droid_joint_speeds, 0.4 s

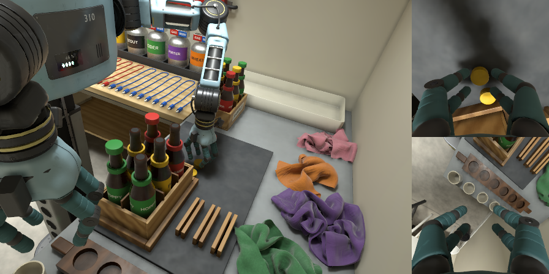R joints 96 74 -79 108 97 -105 -2, 430 -350 311, 0 0 -100, 81 59 0, 43, tips 18 -30 131, 19 29 131, -19 29 131, -19 -29 131. L joints 95 37 -126 108 -97 57 52, 414 149 47, 0 0 -100, 94 -34 0, 35, tips 19 25 131, 19 -25 131, -19 -25 132, -19 26 131. Torso joints 743. Base. Camera 651 -456 608, -28 76 -59, 90 42 11

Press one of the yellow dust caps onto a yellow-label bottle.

[0.00, 0.00, 0.00, 0.00, 0.00, 0.00, 0.00, 0.62, 0.000, 0.000, 0.000, 0.000, 0.000, 0.000, 0.000, 0.000, 0.000, 0.000, 0.000, 0.000, -0.07, -0.04, -0.02, -0.07, -0.05, -0.06, 0.01, 0.82, 0.000, -0.013, 0.000, 0.000, 0.015, 0.000, 0.000, 0.014, 0.000, 0.000, -0.015, 0.000, 0.000, 0.000, 0.000, 0.000]
